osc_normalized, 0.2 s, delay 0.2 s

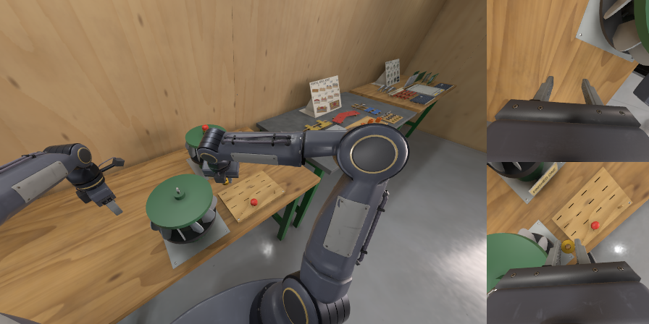R 458 -109 223, 31 -15 -94, -41 -91 1, 26. L 513 283 177, 0 0 -100, -87 -50 0, 56. Base. Camera 52 -29 671, 70 -26 -66, -35 -94 0

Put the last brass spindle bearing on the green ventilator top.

[-0.010, 0.338, 0.121, 0.008, 0.000, 0.158, 1.00, 0.000, 0.000, 0.000, 0.000, 0.000, 0.000, -0.02, 0.000, 0.000, 0.000]
